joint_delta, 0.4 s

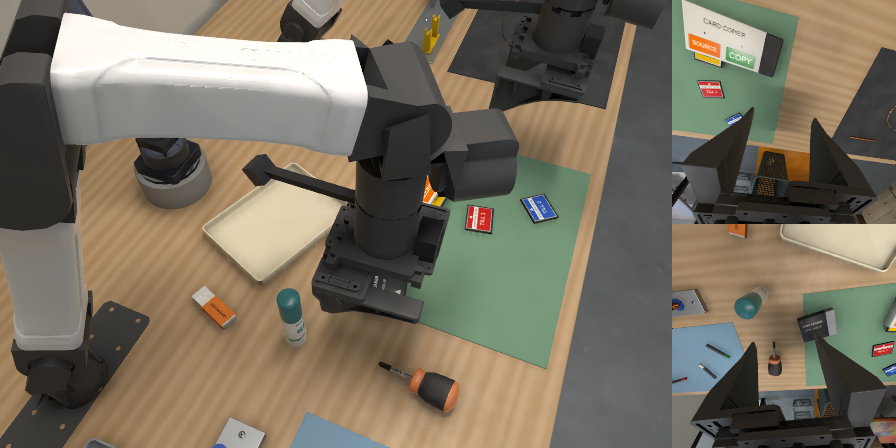R joints 33 19 85 78 91 28, 313 -116 910, -2 -2 -100, -8 100 -2, 75. L joints 9 28 71 83 90 9, 399 239 913, -4 0 -100, 0 100 0, 75. Camera 452 -402 1417, -27 54 -80, 92 40 -3

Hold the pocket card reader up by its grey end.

R506508491503503482500
